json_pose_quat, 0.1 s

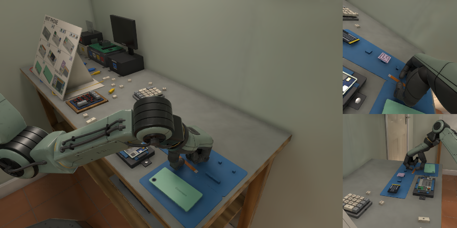R 413 -438 2, 2 8 -100, 97 -26 0, 2, tips 22 41 128, 24 72 131, 8 52 84, -13 49 76. Camera 40 -660 461, 67 48 -56, 58 -82 -2
{"arm": {"position": [0.413, -0.438, 0.002], "rotation": [0.026, -0.792, -0.609, -0.036], "gripper": 0.002, "thumb": [0.022, 0.041, 0.128], "index": [0.024, 0.072, 0.131], "middle": [0.008, 0.052, 0.084], "ring": [-0.013, 0.049, 0.076]}}

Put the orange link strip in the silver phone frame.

{"arm": {"position": [0.410, -0.453, 0.006], "rotation": [0.017, -0.800, -0.599, -0.034], "gripper": 0.003, "thumb": [0.022, 0.040, 0.128], "index": [0.024, 0.072, 0.130], "middle": [0.008, 0.052, 0.086], "ring": [-0.013, 0.048, 0.079]}}
